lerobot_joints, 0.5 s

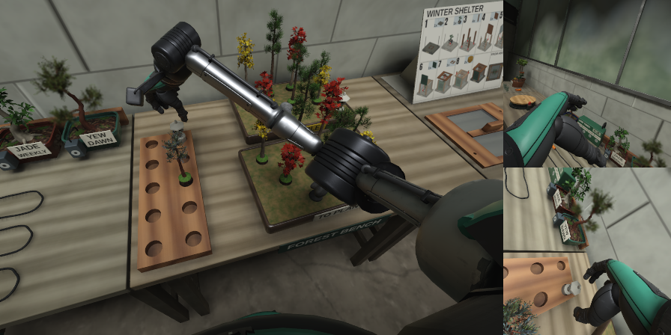R joints 57 7 -45 77 28 -76 0, 606 14 1009, 15 -18 -97, 77 64 0, 56, tips 16 11 124, 24 82 125, 6 82 125, -10 40 66, -22 39 60. L joints -2 20 81 142 68 -82 40, 286 496 1258, 86 -28 -43, -46 -79 -40, 96, tips 15 12 123, 21 -106 124, 4 -106 125, -13 -107 122, -28 -104 102. Torso joints 330. Base. Head -17 48. Camera 95 -23 1382, 60 -20 -78, -30 -95 1
{"right_j1.pos": 56.6, "right_j2.pos": 6.9, "right_j3.pos": -44.7, "right_j4.pos": 77.1, "right_j5.pos": 27.9, "right_j6.pos": -76.1, "right_j7.pos": -0.4, "right_grip.pos": 58, "right_thumb_x.pos": 15.5, "right_thumb_y.pos": 11.4, "right_thumb_z.pos": 124.2, "right_index_x.pos": 23.7, "right_index_y.pos": 82.0, "right_index_z.pos": 125.2, "right_middle_x.pos": 6.1, "right_middle_y.pos": 82.1, "right_middle_z.pos": 125.4, "right_ring_x.pos": -10.0, "right_ring_y.pos": 40.0, "right_ring_z.pos": 66.0, "right_little_x.pos": -21.6, "right_little_y.pos": 38.7, "right_little_z.pos": 59.8, "left_j1.pos": -1.6, "left_j2.pos": 20.5, "left_j3.pos": 80.7, "left_j4.pos": 141.7, "left_j5.pos": 68.1, "left_j6.pos": -81.9, "left_j7.pos": 40.3, "left_grip.pos": 100, "left_thumb_x.pos": 15.0, "left_thumb_y.pos": 12.0, "left_thumb_z.pos": 123.1, "left_index_x.pos": 21.1, "left_index_y.pos": -105.6, "left_index_z.pos": 124.2, "left_middle_x.pos": 4.0, "left_middle_y.pos": -106.2, "left_middle_z.pos": 125.3, "left_ring_x.pos": -12.6, "left_ring_y.pos": -106.9, "left_ring_z.pos": 121.5, "left_little_x.pos": -28.1, "left_little_y.pos": -104.4, "left_little_z.pos": 102.2, "t1.pos": 330.4, "forward.pos": 0.0, "left.pos": 0.0, "turn_left.pos": 0.0, "pan.pos": -17.5, "tilt.pos": 48.4}

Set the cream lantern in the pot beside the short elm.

{"right_j1.pos": 59.8, "right_j2.pos": 0.9, "right_j3.pos": -46.0, "right_j4.pos": 61.2, "right_j5.pos": 26.1, "right_j6.pos": -67.3, "right_j7.pos": -1.0, "right_grip.pos": 58, "right_thumb_x.pos": 15.8, "right_thumb_y.pos": 11.1, "right_thumb_z.pos": 124.3, "right_index_x.pos": 23.6, "right_index_y.pos": 81.8, "right_index_z.pos": 125.2, "right_middle_x.pos": 6.1, "right_middle_y.pos": 82.1, "right_middle_z.pos": 125.3, "right_ring_x.pos": -10.0, "right_ring_y.pos": 40.0, "right_ring_z.pos": 65.9, "right_little_x.pos": -21.2, "right_little_y.pos": 39.2, "right_little_z.pos": 59.4, "left_j1.pos": -1.5, "left_j2.pos": 20.5, "left_j3.pos": 80.7, "left_j4.pos": 141.7, "left_j5.pos": 68.2, "left_j6.pos": -81.9, "left_j7.pos": 40.3, "left_grip.pos": 100, "left_thumb_x.pos": 15.0, "left_thumb_y.pos": 11.9, "left_thumb_z.pos": 123.1, "left_index_x.pos": 21.1, "left_index_y.pos": -105.6, "left_index_z.pos": 124.3, "left_middle_x.pos": 4.0, "left_middle_y.pos": -106.2, "left_middle_z.pos": 125.3, "left_ring_x.pos": -12.6, "left_ring_y.pos": -106.9, "left_ring_z.pos": 121.5, "left_little_x.pos": -28.2, "left_little_y.pos": -104.4, "left_little_z.pos": 102.2, "t1.pos": 330.4, "forward.pos": 0.0, "left.pos": 0.0, "turn_left.pos": 0.0, "pan.pos": -17.4, "tilt.pos": 48.4}
